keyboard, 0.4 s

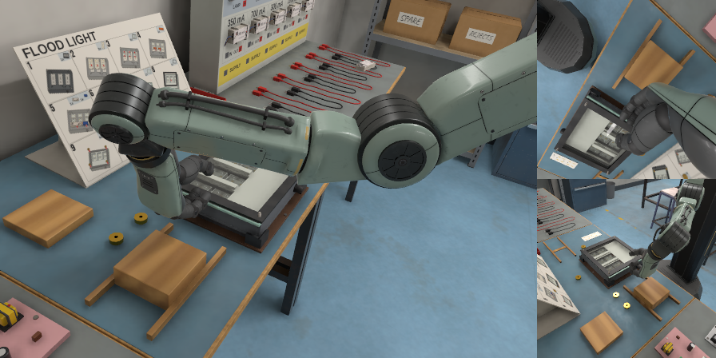R -60 454 624, 42 38 82, -22 92 -32, 28, tips 20 33 148, 30 80 150, 8 80 150, -13 48 80. Base. Camera 576, 7 57 82, 99 -13 0

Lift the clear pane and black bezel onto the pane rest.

> d2 r1 q2 l2 z2
